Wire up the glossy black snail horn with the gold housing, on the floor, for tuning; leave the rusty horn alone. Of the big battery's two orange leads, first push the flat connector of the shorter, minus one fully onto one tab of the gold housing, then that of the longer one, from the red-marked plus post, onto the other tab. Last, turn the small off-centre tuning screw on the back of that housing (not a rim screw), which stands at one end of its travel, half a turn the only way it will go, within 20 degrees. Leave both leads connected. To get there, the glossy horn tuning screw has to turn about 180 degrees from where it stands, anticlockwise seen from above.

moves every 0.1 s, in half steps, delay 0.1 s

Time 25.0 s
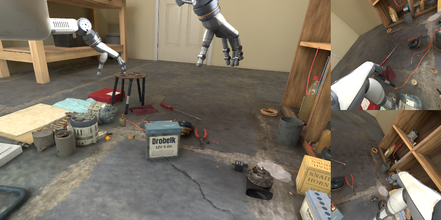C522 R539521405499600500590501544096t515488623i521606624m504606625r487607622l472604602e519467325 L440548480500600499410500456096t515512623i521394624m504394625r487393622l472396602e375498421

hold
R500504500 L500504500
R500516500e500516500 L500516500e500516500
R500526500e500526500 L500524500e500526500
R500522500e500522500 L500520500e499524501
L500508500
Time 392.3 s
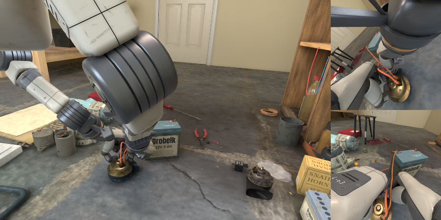C522 R473599388456588518548506587000t508552622i518541621m506548565r490543556l478542551e491513306 L466598384503600504441505419000t518463606i519445608m507456574r490460566l479461559e395520391

Li501505499
Lt500501500i500501500
Lt501494497i501505496m500500499r500500499l500500499
Lt502485492i503512491m500500497r500500497l500500498
Lt503480487i505518485l500500497
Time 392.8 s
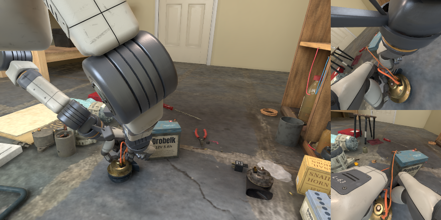C522 R473599388456588518548506587000t508552622i518541621m506548565r490543556l478542551e491513306 L466598385503600504441505419000t518463605i519448608m507456573r490460566l479461559e395520391

Lt502483489i504518485m500500497r500500497l501500497
Lt502485491i504516489m500500497r500500497
Lt501490494i503511493m500500497r500500497l501499498
Lt500494497i501507496m500500497r500500497l500500498
Lt500498499i501503498m500500497r500500497l500500498
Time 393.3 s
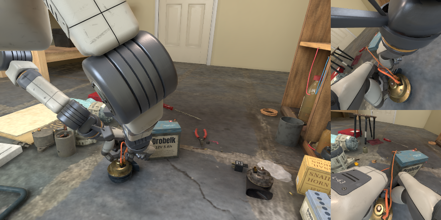C522 R473599388456588518548506587000t508552622i518541621m506548565r490543556l478542551e491513306 L466598384503600504441505419000t518460604i519450607m507456568r490460561l479460555e395520391

Lt499500500i500501499r500500498l500500499
Lt500503500i499497500m500500502r500500502l500500501
Lt500506502i499491501m499500506r500500504l500500503
Lt500507502i499489501m499500506r500501504
Li498491501m500500506r500500502
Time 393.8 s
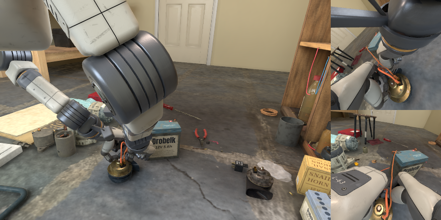C522 R473599388456588518548506587000t508552622i518541621m506548565r490543556l478542551e491513306 L466598384503600504441505419000t518464605i520444607m506457570r490460562l479461556e395520391

Li499496500m500500503r500500502l500500502
Li499500500
Lr500500502l500500502
Ll500500502
Lr500499502
Lt500499500
hold
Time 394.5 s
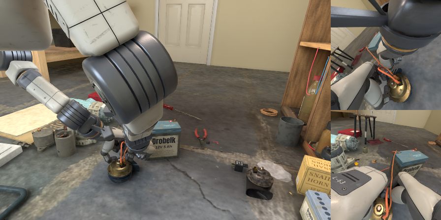C522 R473599388456588518548506587000t508552622i518541621m506548565r490543556l478542551e491513306 L466598384503600504441505419005t518468606i518439608m506457574r491460566l479461559e395520391

hold
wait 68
L501500499500504500500
L501502496500506500500
L500502497500504500500
hold
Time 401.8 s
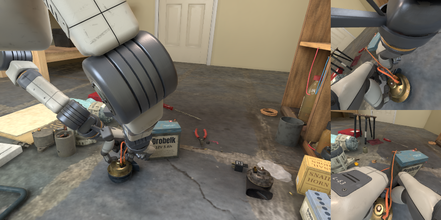C522 R473599388456588518548506587000t508552622i519541621m506548565r490543556l478542551e491513306 L466598384503600504439505421004t518467606i518439608m506457574r491459567l478461560e395520391

hold
L500500500t500497500i501504500
Lt500496500i501505500
Li501505500
Li500505500
Lt500498500i500505500
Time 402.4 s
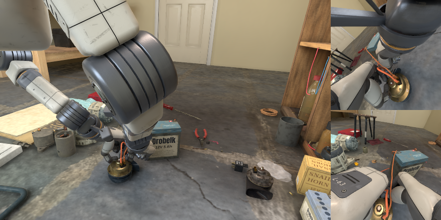C522 R473599388456588518548506587000t508552622i519541621m506548565r490543556l478542551e491513306 L466598384503600504439505421000t518464607i519443608m506457574r491459567l478461560e395520391

Li501505500
Lt500498500i501503500
Lt500499498i500503498
Lt500496497i500505497m500500499r500500498l500500499
Lm500500498l500500498
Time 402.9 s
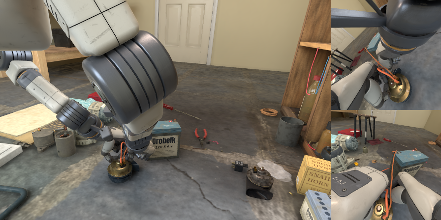C522 R473599388456588518548506587000t508552622i519541621m506548565r490543556l478542551e491513306 L466598384503600504439505421000t518463607i519447609m506457574r491459567l478461560e395520391

Lt500495498i501506497m500500497r499500497
Lt500494497l501500498
Lt501493497i502507496m500500498r500500498
Lm500500498
hold
L501502499500502500500t500492496i500509495r500499499l500499499
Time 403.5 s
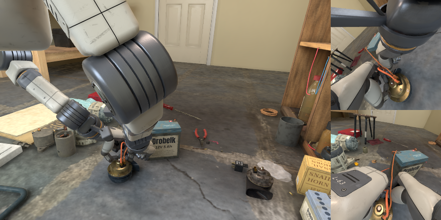C522 R473599388456588518548506587000t508552622i519541621m506548565r490543556l478542551e491513306 L466598384503600504439505421000t518462607i521447609m506456570r490460563l479461557e395520391

L501502499500514500500t501491495i500509494m500500499r500499498
L501502499500526500500e495498532
L500502500500530500500t501490494i501510493m500500499l500500499
L499502501500532500500
L500502500500532500500t501489494i502511493m500500499
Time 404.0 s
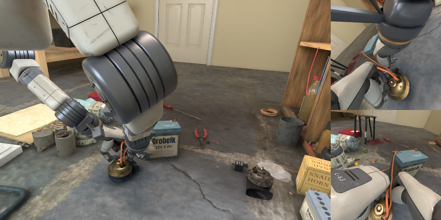C522 R473599388456588518548506587000t508552622i519541621m506548565r490543556l478542551e491513306 L466598384504600503426506433000t518462606i519447608m506456569r490459561l479460555e393519397

L499502499499532501500t501488493i502512492r499500499l500500499
L499502499499532501500
L500502497500532500500t501487492i502513491m500500499
L500502497500532500500
L499502496501534501500t501486491i502514490r500499499
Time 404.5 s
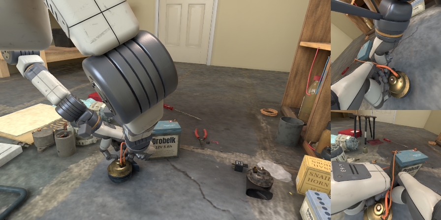C522 R473599388455588518548506587000t508552622i519541621m506548565r490543556l478542551e491513306 L467598385505600502409506458000t518462606i519447608m506456568r490459560l478460554e392517406

L499502499501532501500
L499502496499534501500t501485491i503515490m500499499l501500499
L500502494499534501500t502484490i504516489r500500499
L499502493500532500500e515490538
L499502493500522500500t502483489i504517488m500500499l500499499
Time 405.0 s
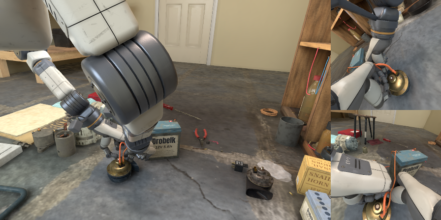C522 R473599388456588519549506587000t508552622i519541621m506548565r490543556l478542551e491513305 L467598385505600501401505486000t518462606i519447608m506456566r490458559l479460554e393515416

hold
Lt501482488i504518487m500500499r500499499
hold
Lt501481487i504518486m500500499
Lt501486491i503513490m500500501r500501501l501501501
Lt500496497i501502496m500502504r500500502l500500503
Lt499504500i499493499m500503506r500503505l501502505
Lt499506501i499491500m500500507r500501503l500501504
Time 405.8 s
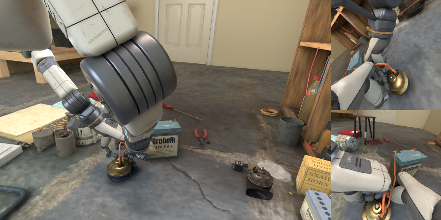C522 R473599388456588519549506587000t508552622i518541621m506548565r490543556l478542551e491513305 L467598385506600500401506491000t519462606i519447608m507456566r490458559l479459554e395514420

Lt499507501i499491500l500500503
Lt499504500i499492501m500498503r500500502l500500502
Li499493501
Li499493502r500500502
Lr500500502
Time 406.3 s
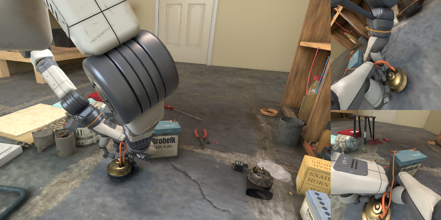C522 R474599388455588519549506587000t508552622i519541621m506548565r490543556l478542551e491512305 L466598385505600500401505491005t517468606i518440606m507456574r490460564l478460559e394514420

Li499494502r500500502
hold
Li499495502
hold
Li499495502
Li499495502
L506490492500498500500
L506484492500490500500
L509484492500482500500
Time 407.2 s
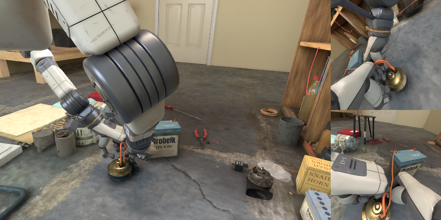C522 R474599388456588519549506587000t508552622i519540621m506548565r490543556l478542551e491512305 L466598385505600500401505490006t517468606i518438608m507456574r490460566l478461559e394514419

L510486493500474497500
L509490497500468497500i499497501
L507494499501466499500
L504498499501464499500i500499501
L501500501501464499500
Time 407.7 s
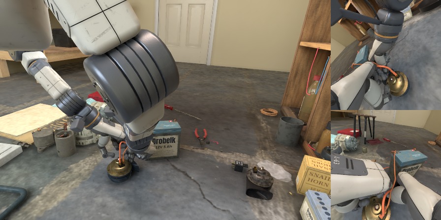C522 R474599388456588518549507587000t508552622i519540621m506548565r490543556l478542551e491512306 L466596384505600501406505466007t517468606i517436609m507456574r490460566l478461559e392516411

L500500503500464500500t500499500i500501500
L499500501500464500500
L500500500501464501500i500501499
L500500497500466500500i500502499
L499500499500466500500
